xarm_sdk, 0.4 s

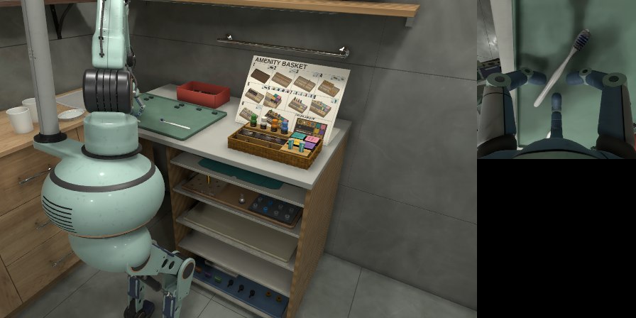R 340 330 843, -1 -1 -100, 96 -29 0, 35, tips 0 -26 132, 22 12 132, -22 13 133. Base. Camera -614 -712 1390, 77 40 -50, 47 -88 2
arm.set_servo_cartesian([339.6, 329.8, 843.2, -179.8, 0.6, 73.3])
arm.set_gripper_position(208)
arm.move_thumb(0.0, -25.6, 132.5)
arm.move_index(21.9, 12.1, 132.5)
arm.move_middle(-22.1, 12.8, 132.7)
base.move(0.0, 0.0, 0.0)

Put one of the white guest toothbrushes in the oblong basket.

arm.set_servo_cartesian([339.5, 329.4, 839.6, -179.9, 0.5, 73.3])
arm.set_gripper_position(206)
arm.move_index(22.0, 12.1, 132.4)
arm.move_middle(-22.1, 12.9, 132.6)
base.move(-0.1, 0.1, 0.0)
